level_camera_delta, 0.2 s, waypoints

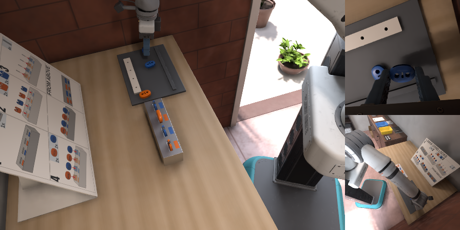R -123 611 799, -13 99 -5, -5 4 100, 37. Base. Camera 664, -4 78 63, 100 5 0

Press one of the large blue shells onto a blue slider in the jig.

R504477477484528508492 B501500500
